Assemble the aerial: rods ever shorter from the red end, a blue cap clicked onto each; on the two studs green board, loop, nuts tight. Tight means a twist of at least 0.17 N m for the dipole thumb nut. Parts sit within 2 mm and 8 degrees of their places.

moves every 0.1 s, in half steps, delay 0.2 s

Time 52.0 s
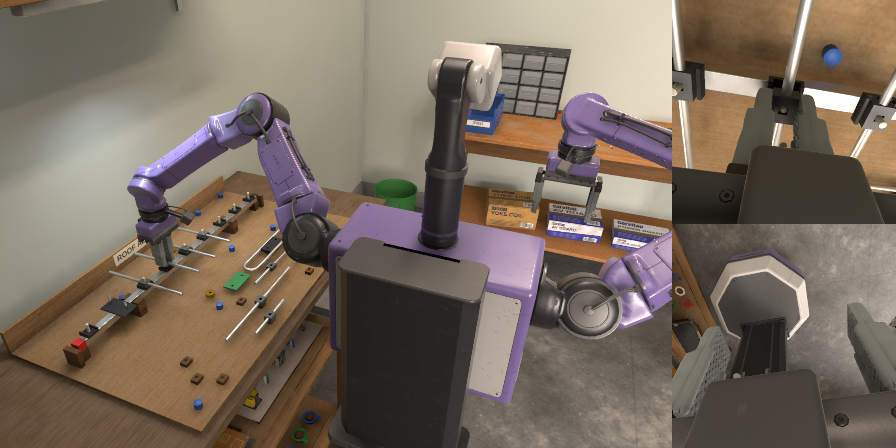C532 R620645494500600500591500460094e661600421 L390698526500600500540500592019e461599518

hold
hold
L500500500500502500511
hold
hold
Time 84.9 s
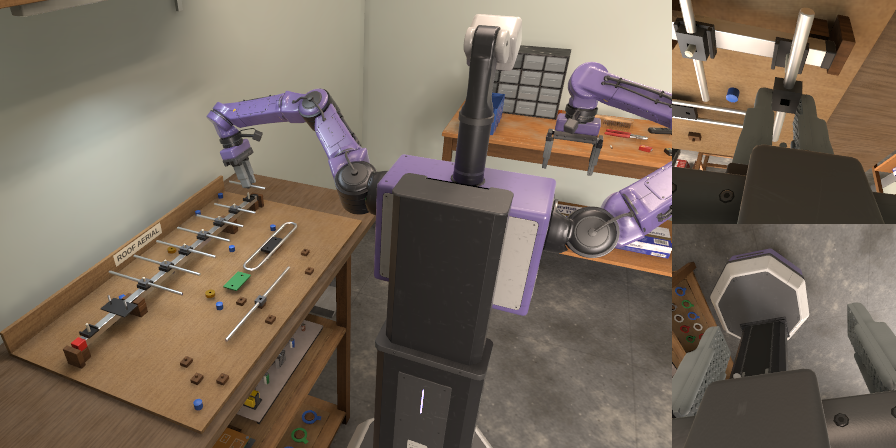C532 R644645549500600500591500459094e685600476 L432688617528595488540500592019e490618586

L500538500
L500540500
L500538498
L500530498
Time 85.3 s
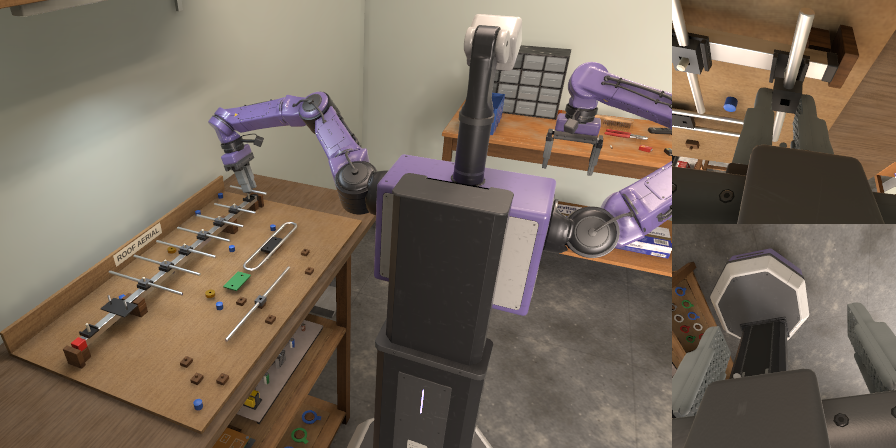C532 R644645549500600500591500459094e685600476 L432694617528595487540501592019e489621587

L500520500
L500510500
hold
hold
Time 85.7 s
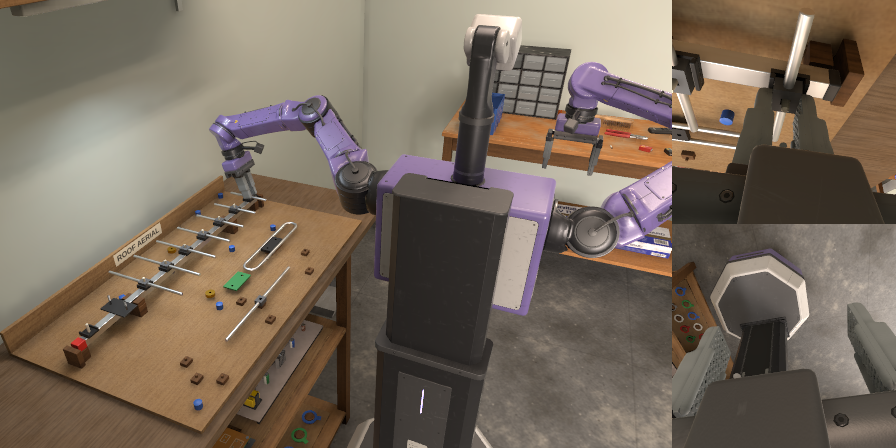C532 R644645548500600500591500459094e685600476 L432698617528595487540501592019e489623588

hold
L500502500500500500511
hold
hold
hold
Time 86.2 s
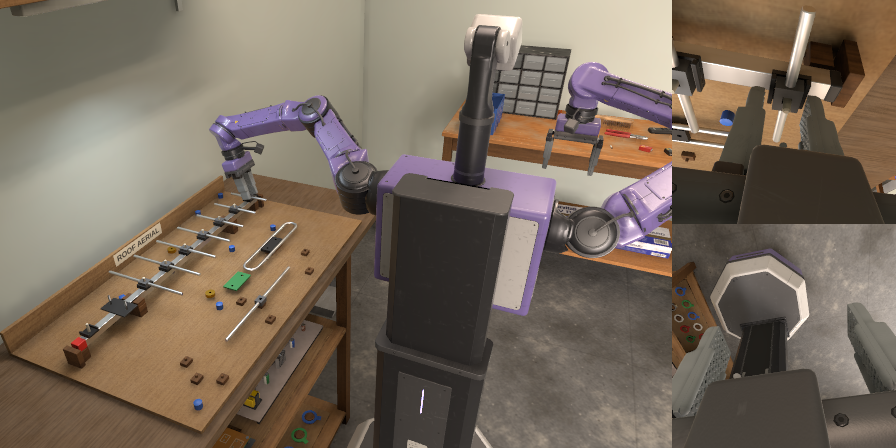C532 R644645548500600500591500459094e685600476 L432698617528595487540500592030e489623588

L500488500e504500502
L500462500
L500440500
L502430500
L502444498
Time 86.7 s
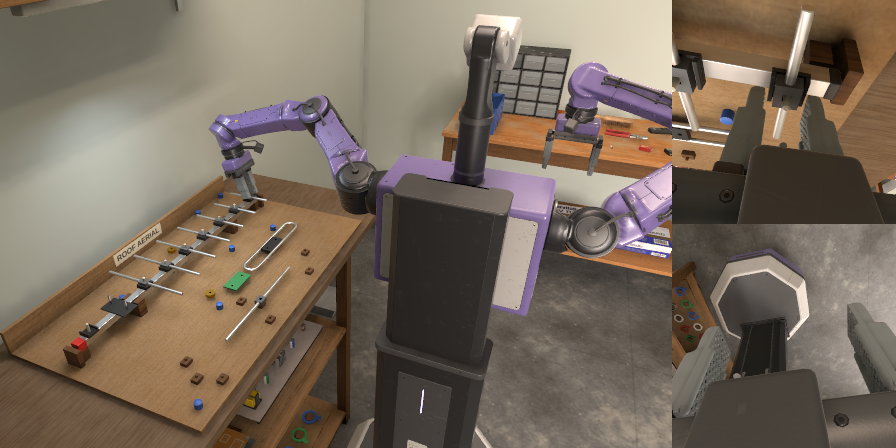C532 R644645549500600500591500459094e685600476 L432695617528595487540501592030e490621587

L500468500
hold
hold
hold
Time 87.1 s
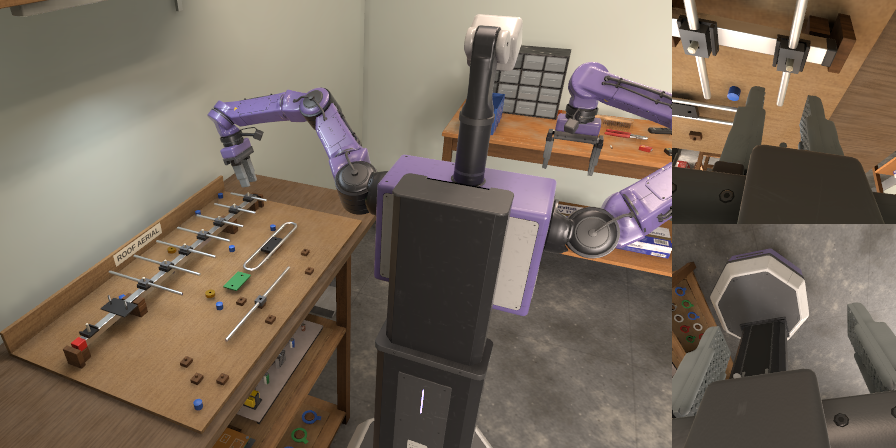C532 R644645548500600500591500459094e685600476 L432686617528595487540500592030e490617586

hold
B499500501
B494500508
B485500521
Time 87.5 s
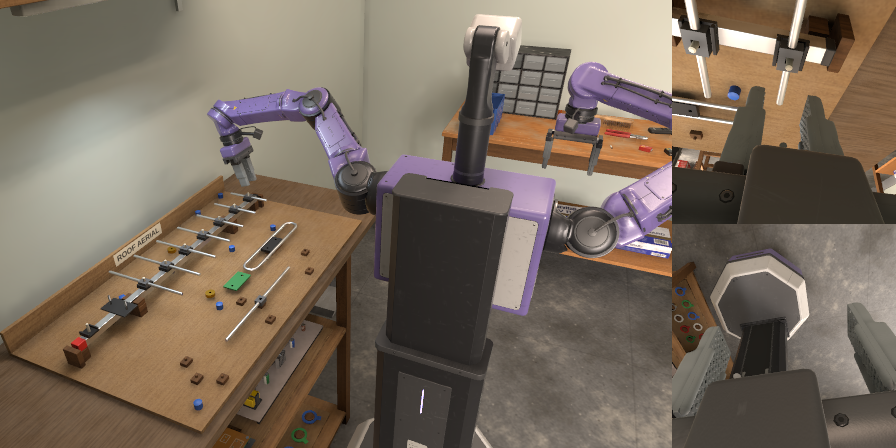C532 R644645548500600500591500459094e685600476 L432686617528595487540501592030e490617586

B474499537
R494496494 L493498491 B463498551
B455497562
L495498492 B449497570
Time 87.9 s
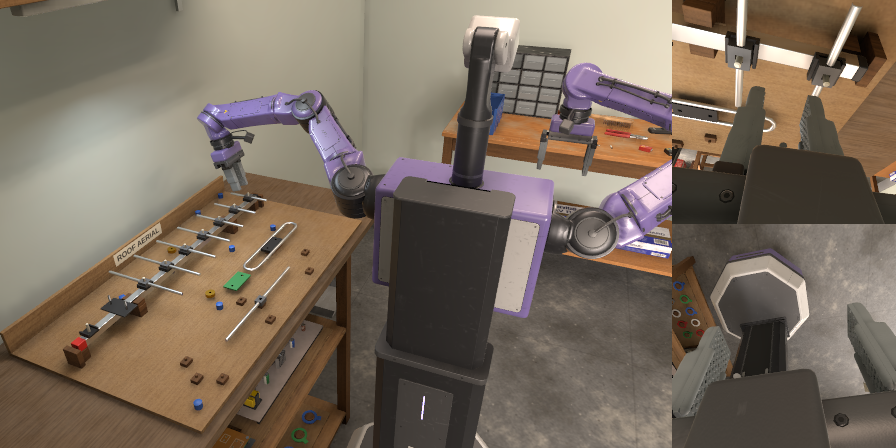C532 R637645548500600500594500466094e681600478 L421687601528595489534501594030e477617570

B445496574
R502500500 B444496576
B445496575
B449497569
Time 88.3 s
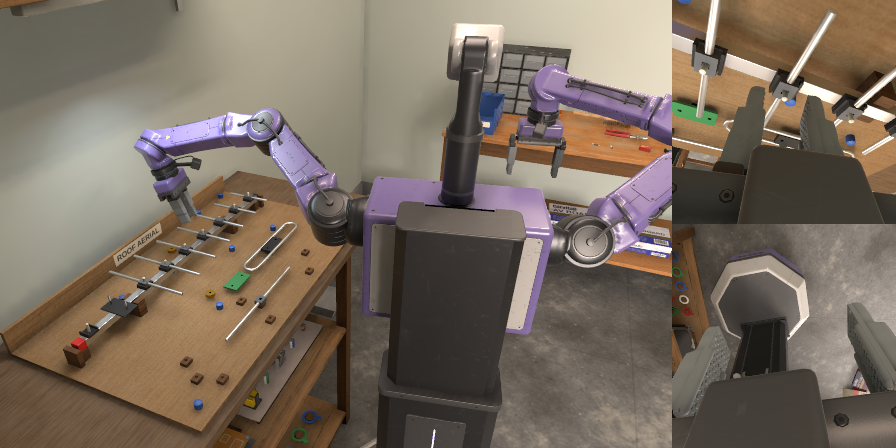C532 R614645541500600500599500486094e672600483 L392687549530595495514501599030e453617529

B454497561
B463498550
B473499537
R502502504 L502500506 B484499521
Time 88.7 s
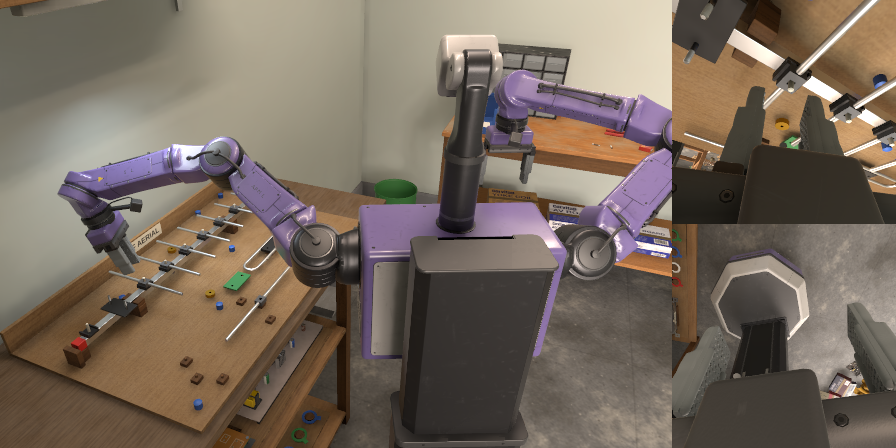C532 R595644530500600500600500505094e664600485 L375686495531595502494500600030e440617490

hold
R504504506 L503500510
hold
R502500500
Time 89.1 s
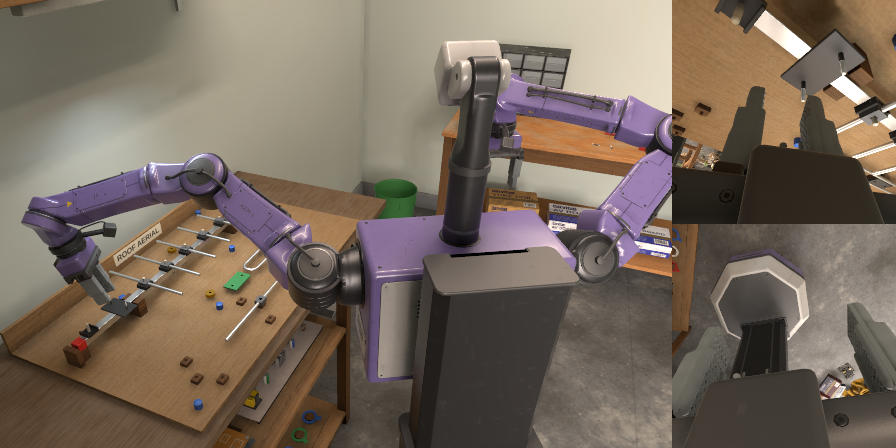C532 R590644526500600500599500511094e662600484 L373686480530595503489500599030e439617482

R500498496
hold
hold
hold
